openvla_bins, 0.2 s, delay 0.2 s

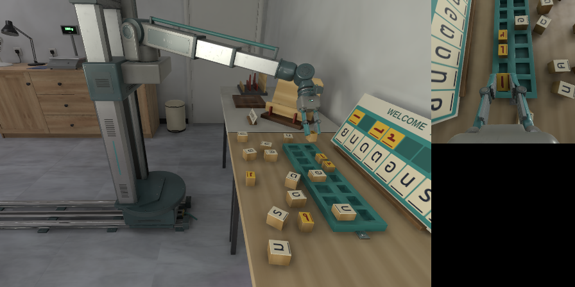R 357 -46 822, 5 97 -23, -100 4 -5, 25. Base. Camera 421, 1 -89 -46

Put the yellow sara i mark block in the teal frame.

128 135 131 128 128 128 3 128 128 128
